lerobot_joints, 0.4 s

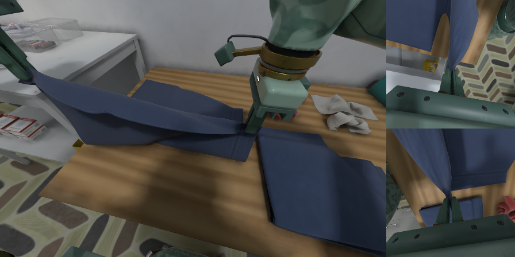R joints 126 25 -78 111 -117 128 -48, 471 -70 914, -2 0 -100, 100 2 -2, 7. L joints 167 71 -104 112 -130 161 -115, 425 365 1014, 0 0 -100, -100 0 0, 4. Torso joints 104. Base. Head 12 50. Camera 262 16 1126, 63 13 -77, 21 -98 0
{"right_j1.pos": 125.9, "right_j2.pos": 25.2, "right_j3.pos": -77.7, "right_j4.pos": 110.6, "right_j5.pos": -116.5, "right_j6.pos": 128.1, "right_j7.pos": -47.9, "right_grip.pos": 6, "left_j1.pos": 166.7, "left_j2.pos": 71.4, "left_j3.pos": -104.2, "left_j4.pos": 112.0, "left_j5.pos": -130.0, "left_j6.pos": 161.3, "left_j7.pos": -115.1, "left_grip.pos": 3, "t1.pos": 103.7, "forward.pos": 0.0, "left.pos": 0.0, "turn_left.pos": 0.0, "pan.pos": 11.9, "tilt.pos": 49.9}

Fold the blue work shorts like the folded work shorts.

{"right_j1.pos": 126.9, "right_j2.pos": 24.8, "right_j3.pos": -79.3, "right_j4.pos": 105.6, "right_j5.pos": -115.3, "right_j6.pos": 128.8, "right_j7.pos": -52.6, "right_grip.pos": 7, "left_j1.pos": 161.1, "left_j2.pos": 64.3, "left_j3.pos": -103.3, "left_j4.pos": 101.8, "left_j5.pos": -129.2, "left_j6.pos": 155.5, "left_j7.pos": -115.0, "left_grip.pos": 0, "t1.pos": 103.7, "forward.pos": 0.0, "left.pos": 0.0, "turn_left.pos": 0.0, "pan.pos": 11.8, "tilt.pos": 49.9}
